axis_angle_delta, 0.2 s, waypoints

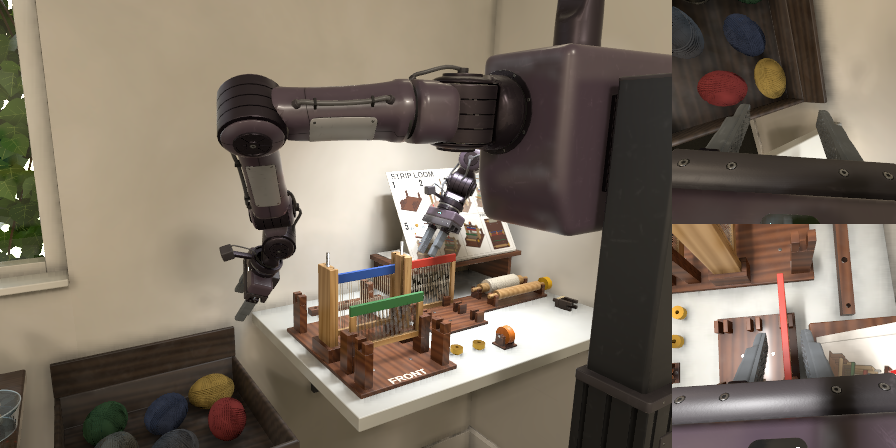R 539 -116 181, 0 54 -84, 100 0 0, 34. L 528 424 137, 57 23 -79, 82 -28 50, 70. Base. Camera -480 743 537, 85 -48 -21, -49 -87 0

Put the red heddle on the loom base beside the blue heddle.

right position: 0.1 0.7 -2.0; rotation: -0.14 -0.73 -0.66 0.1
left position: 0.0 0.0 0.0
base: 0.0 0.0 0.0
